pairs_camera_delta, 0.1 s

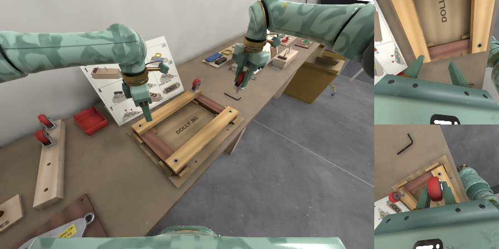R 214 -171 536, 1 64 77, 50 66 -56, 28. L -141 -48 475, 0 64 76, 34 72 -61, 63. Base. Head 0 50. Camera 501, 0 -64 -77

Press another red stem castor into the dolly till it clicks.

R: position x=+0 y=+0 z=+0 rotation rx=+0.0 ry=+0.0 rz=+0.0 grip=-28 | L: position x=+0 y=+0 z=+0 | base forward=+0 left=+3 turn_left=-1.3
